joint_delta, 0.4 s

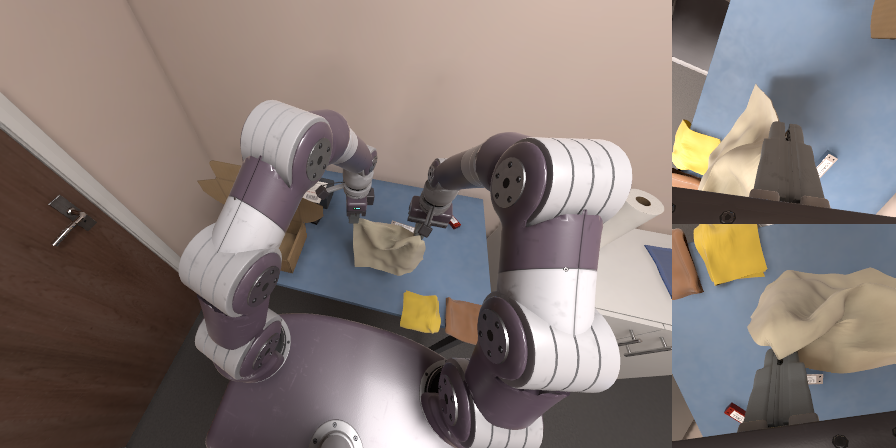R joints -11 21 19 100 0 41 12, 438 -115 1078, -1 0 -100, 1 100 0, 2. L joints -17 20 24 93 0 42 -59, 444 73 1078, 1 0 -100, 97 25 1, 2. Torso joints 814. Base. Camera 10 17 1678, 55 14 -82, 24 -97 0

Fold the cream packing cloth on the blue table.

R502469515533503444495501 L501484508516502475503501
